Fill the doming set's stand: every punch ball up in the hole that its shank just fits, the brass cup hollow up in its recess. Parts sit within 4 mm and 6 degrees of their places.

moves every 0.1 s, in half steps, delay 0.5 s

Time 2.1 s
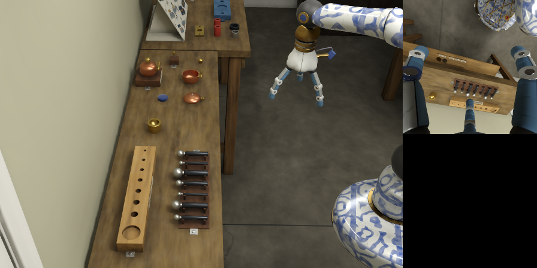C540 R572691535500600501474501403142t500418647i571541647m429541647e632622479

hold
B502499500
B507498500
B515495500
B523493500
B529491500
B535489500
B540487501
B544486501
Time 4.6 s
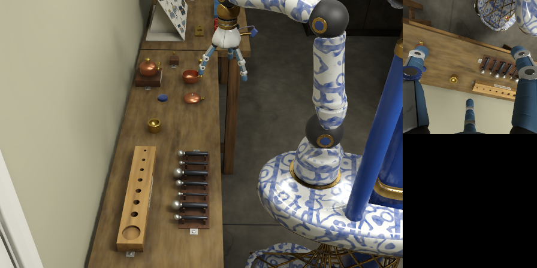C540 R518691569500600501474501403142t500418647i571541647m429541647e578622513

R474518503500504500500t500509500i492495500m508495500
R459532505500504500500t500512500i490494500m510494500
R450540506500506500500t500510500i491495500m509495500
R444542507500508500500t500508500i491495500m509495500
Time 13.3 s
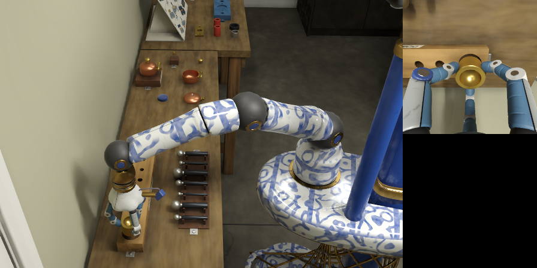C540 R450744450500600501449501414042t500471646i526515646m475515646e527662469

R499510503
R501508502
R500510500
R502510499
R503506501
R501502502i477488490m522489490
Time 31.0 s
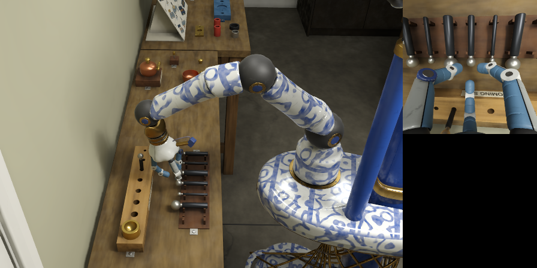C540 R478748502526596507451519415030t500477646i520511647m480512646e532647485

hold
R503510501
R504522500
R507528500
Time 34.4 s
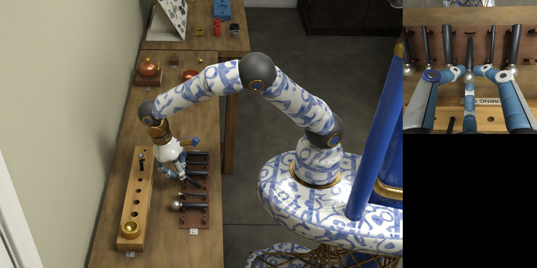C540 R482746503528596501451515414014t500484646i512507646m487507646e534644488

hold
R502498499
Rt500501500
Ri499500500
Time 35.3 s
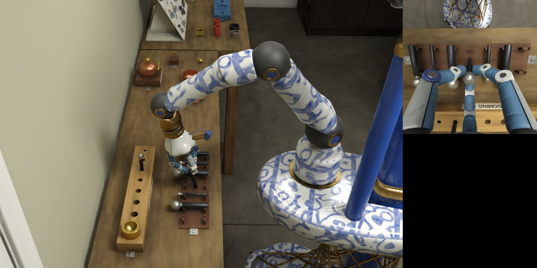C540 R491742503529596500451515414014t500484646i512506646m487507645e541639489

R502502499i494497498
Rt500504499
R500488500499498503500
R498474501500498507500m506496497
R497456502500500512500
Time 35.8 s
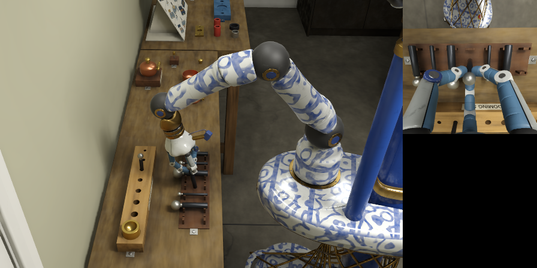C540 R491742503529596500451515414009t500487645i510505645m489506644e540639489

R491442501500500516500
R477434500500500521500
R460436498500500521500
R433450497499500519500
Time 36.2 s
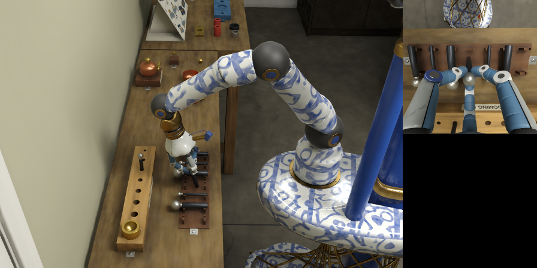C540 R491741502527596500451514414008t500487645i509505646m489506644e543637489

R413466498500500516500
R403474496501500513500e453532488
R407478496500500512500e452534489
R417486497499500510500e452534493
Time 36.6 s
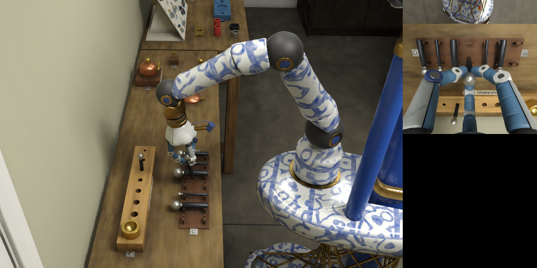C540 R487729503515599501450508414008t500487645i509505646m489506645e551632492

R428492500498502508500e455534498
R440498500
R452502500
R468502500501500502500
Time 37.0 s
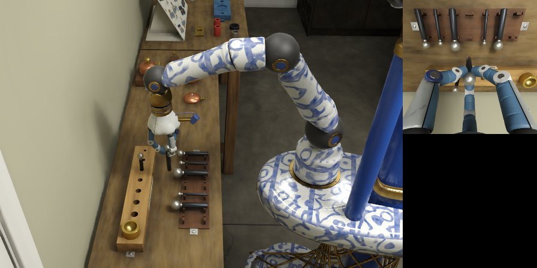C540 R469722502504600501449503414008t500487645i509505646m489506645e542637490

R479502500
hold
hold
hold
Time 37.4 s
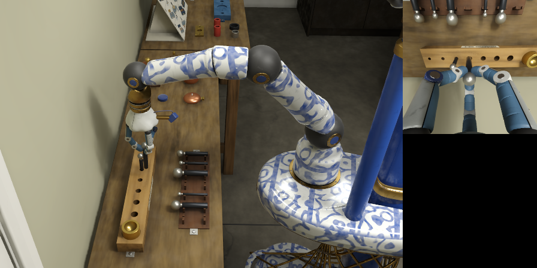C540 R454720502500600500448501414008t500487645i509505646m489506645e533645490

hold
hold
R502512499
R503524498
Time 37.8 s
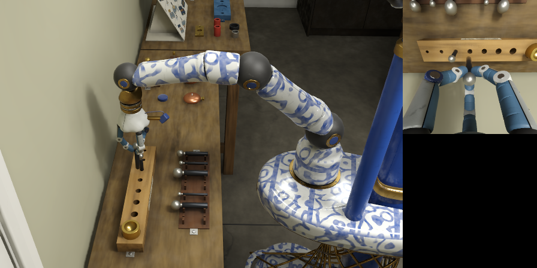C540 R450721502500600501448501414008t500487645i509505646m489506645e530647491

R505536497i495498498m507495496
R507540496
R505538497
R503528498
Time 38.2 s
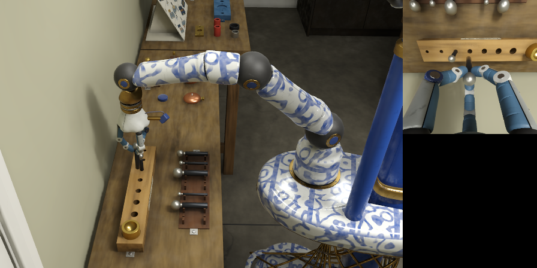C540 R450722502500600501448501414008t500487645i509505646m489506645e530647490

R500520500
R500516500
R500512500
R500510500
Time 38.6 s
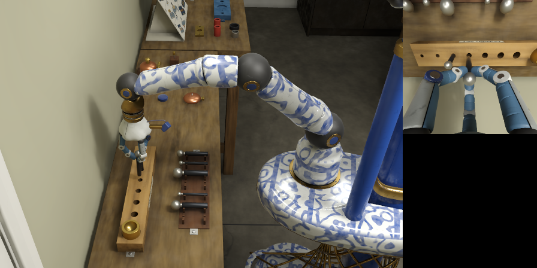C540 R452730501500600501448501414008t500487645i509505646m489505645e530648490

R502506499
hold
hold
hold
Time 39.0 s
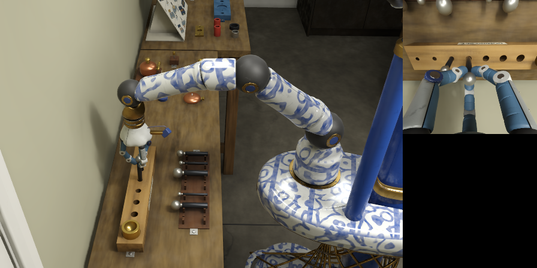C540 R451734501500600501448501414008t500487645i509505646m489505645e529649489

R498506504496500498500
R496514505494500497500
R496522505495500496500
R499522503
R500518500
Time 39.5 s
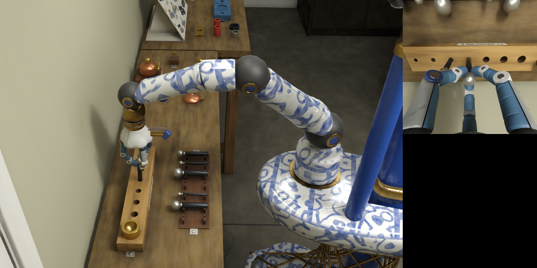C540 R452735501500600501448501414008t500487645i509505646m489505645e529649489

R500512500
R501506502
hold
hold
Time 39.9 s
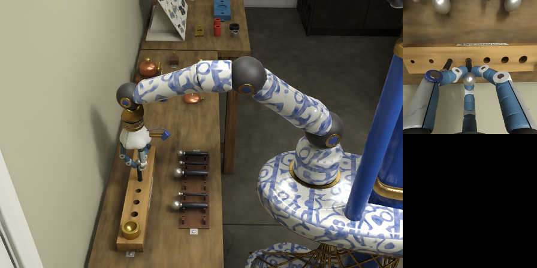C540 R451738502502600498448499414008t500487645i509505646m489505645e526651491

hold
Rt500502499i498499499m504498498
Rt500500499i499500500m501500500
Rt500499500i501501500m499500500
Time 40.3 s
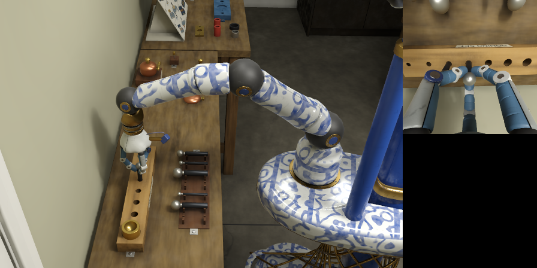C540 R451741502502600498448499414008t500487645i509505646m489505644e526652491

Rt500498500i502501500m498501500
Rt500498500m498501500
Rt500497500i503501500m497501500
Rt500494500i508505500m494504500
Rt500494501m494504501
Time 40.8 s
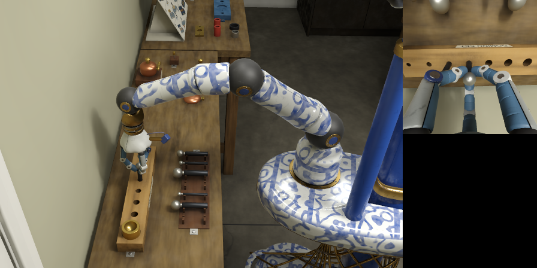C540 R451741502502600498448499414009t500486645i510506646m488506645e526652491

Rm495504501
hold
R500494500t500499501m499501501
R498480501
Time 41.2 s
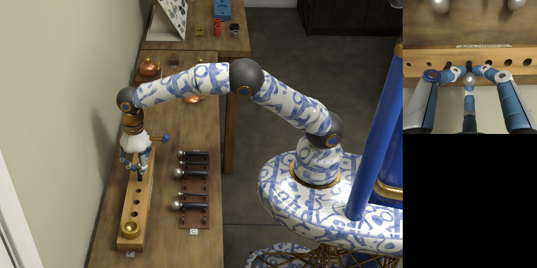C540 R451741502502600498448499414015t500483645i512507646m486507645e526652491

R498464501t500499500i501500500
R499454503
R499456503
R500466500
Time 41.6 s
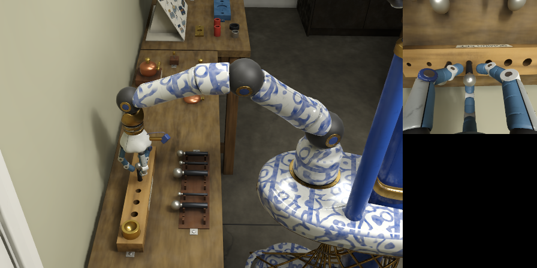C540 R451741502502600498448499414028t500478646i519511646m480511646e526652491

R500480500
R500492500
hold
hold
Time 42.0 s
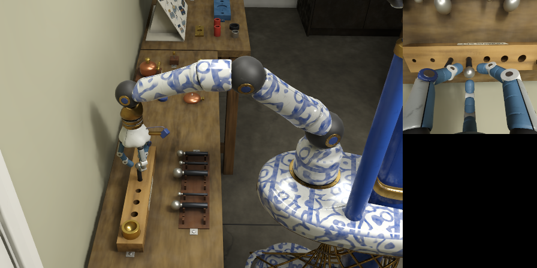C540 R451733502502600498448499414029t500477646i520511646m480511647e528650492

hold
hold
hold
hold
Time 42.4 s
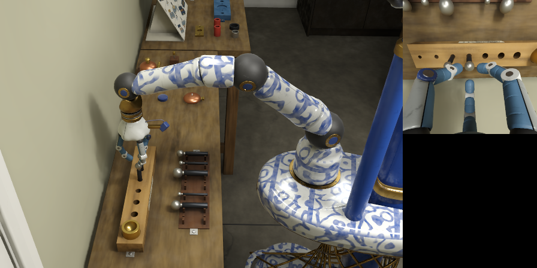C540 R451729502502600498448499414030t500477646i520511646m480511647e528649492

hold
R510502513499500498500t500498500i502501500m499501500
R523504531500500496500e506492503
R540508553500498493500
R554512573503498489500
R562512587502500487500
R567514591502500487500
R567514591504500486500
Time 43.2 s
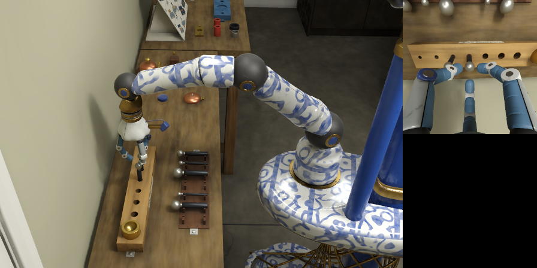C540 R452730504503600498448500414031t500476646i520511646m480511647e529648493

R565518587504500486500
R555534574502500487500e495504519
R543552554
R525560527501500495500
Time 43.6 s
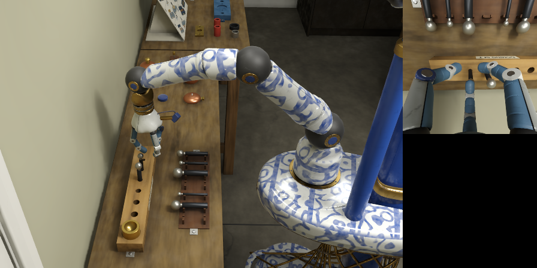C540 R464732519510599498449504414033t500475646i522512646m479512647e532644498

R513558511
R505546501
R502530499
R502514499
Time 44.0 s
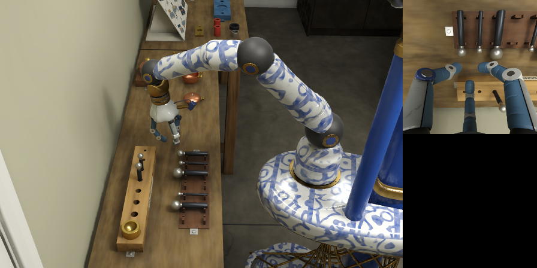C540 R477738536519598500450509414033t500475646i522512646m479512647e531644503

hold
hold
R500500500
R500500500
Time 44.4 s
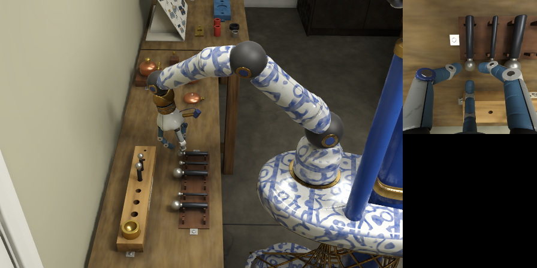C540 R480749538521598500450511414033t500475646i522512646m479512647e528647504

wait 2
R503512501
R504524500
R504528500
R505526501
R505524501
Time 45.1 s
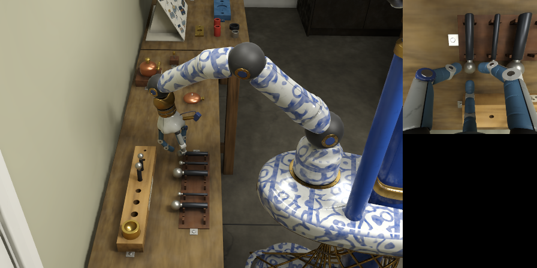C540 R480751538520598500450511414033t500475646i522512646m479512647e528647504

R504520500
R502510499
hold
hold
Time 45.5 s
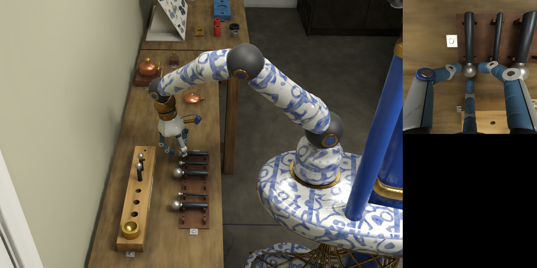C540 R481755538520598500450511414033t500475646i522512646m479512647e526649504

Rt500502500i498499500m502499500
Rt500505500i496498500m504498500
hold
Rt500505500i496498500m504497500
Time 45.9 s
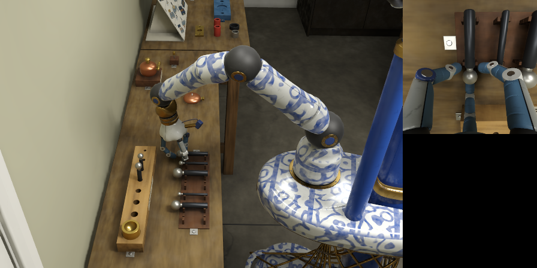C540 R481759538520598500450511414033t500475646i522512646m479512647e526650504

Rt500504500i496498500m504498500
Rt500501500i499500500m501499500
Rt500503499i497498499m504498498
hold
Rt500504499i496498499m505497498
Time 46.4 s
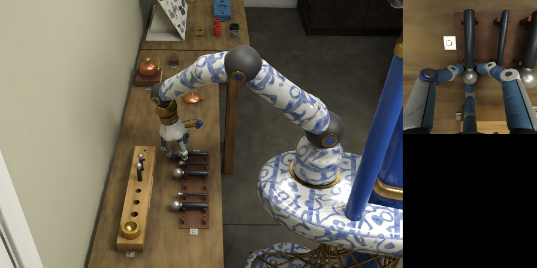C540 R481758538520598500450511414024t500480646i518510646m483510647e526650504

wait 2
R500490500
R500478500502500499500i497498498
R500464500501500495500
R500456500500500493500e505496493
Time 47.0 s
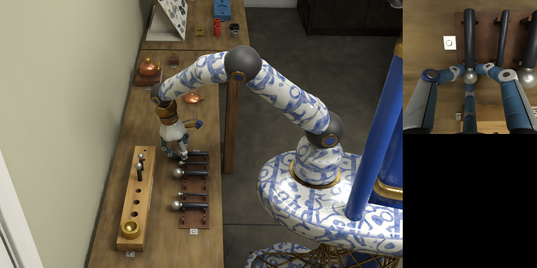C540 R481759538520598500450511414020t500482646i516509646m484509646e526650504

R500452500499500491500
R502452499500500493500
R519458501501500506500m501499500
R538466501500500521500t500503499i497498499m502499499
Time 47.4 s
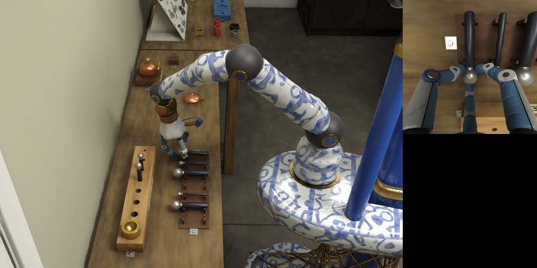C540 R481754538522598501450512414019t500482647i516509646m485509646e527649504

R546474499500500528500
R538484498499500526500
R528490500499500519500
R520494502500500512500
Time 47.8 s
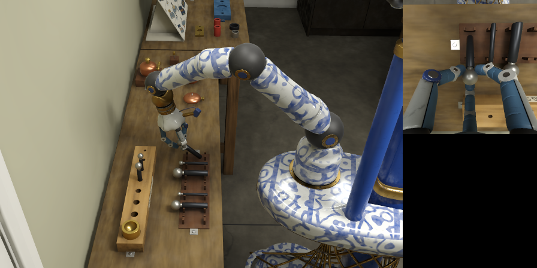C540 R482745538524597501450513414016t500483646i515509646m488507645e530645503

R512496500501500506500
hold
Ri498497499m501499500
hold
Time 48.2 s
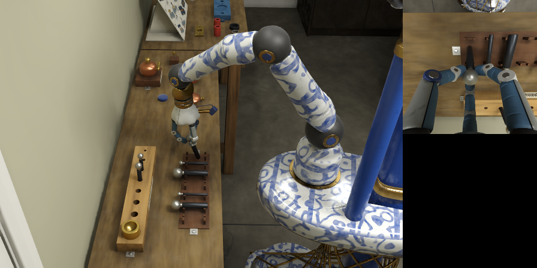C540 R490742538507600501449504414015t500484646i514509646m488507645e543635503

R500500500t500504498i496496498m503498499
R500504500t500506497i493494496m506497497
R502506499t500507497i492494496m506497497
R504506500
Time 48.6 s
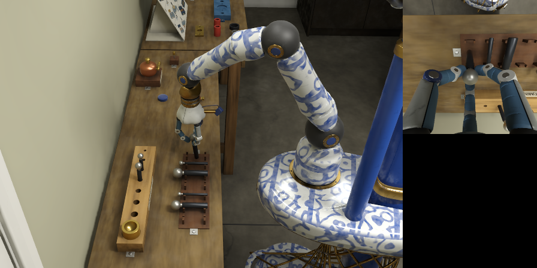C540 R491741538503600501448503414015t500484646i514509646m489507645e548632504

R506504499
R504504500i494494497
hold
hold
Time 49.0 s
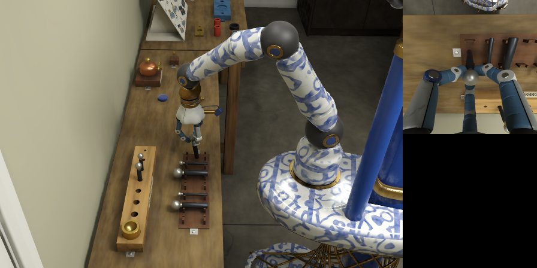C540 R492742538503600501448503414010t500486645i513508645m491505644e547632504

R500502500
R500490500
R497476499
R494454501
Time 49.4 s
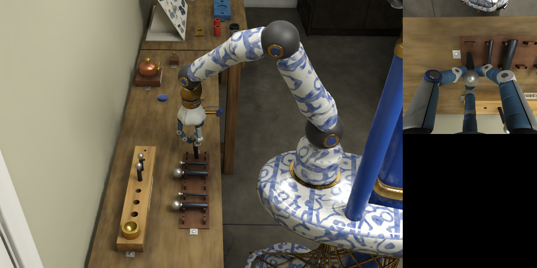C540 R492742538503600501448503414009t500487645i512508645m492505644e548632504

R491438496
R483432480i494493496
R473438458
R462456432498500501500e504498475
R456474412499500503500
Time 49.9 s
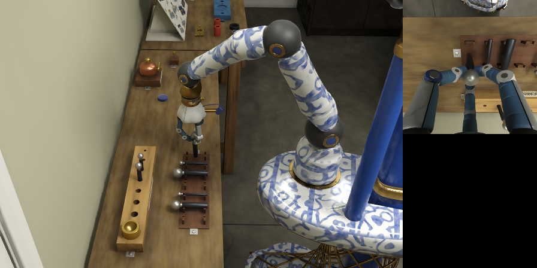C540 R492739538503600501449503414009t500486645i512508645m492505644e549631504

R452482403
R453482404
R453482404499500503500
R452484403
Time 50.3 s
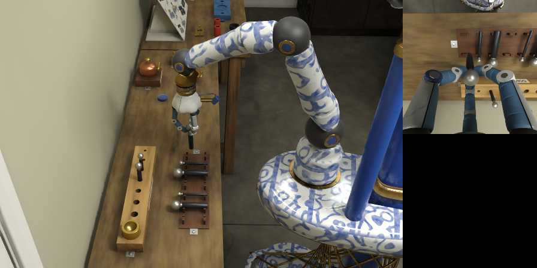C540 R488726532503600501448503414009t500486645i513508645m492505644e554629503

R452484405i494492496
R448486415499500503500
R441490439e459534469
R435496464
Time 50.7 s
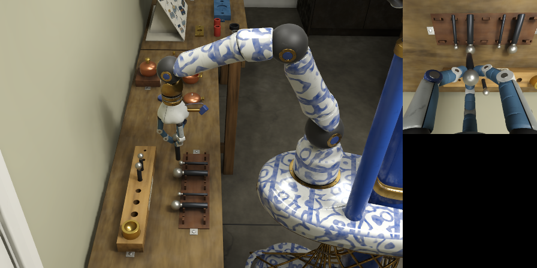C540 R477722512502600502448502414009t500486645i513508645m492505644e552630496

R436500486
R446502499
R462500502
R474500499
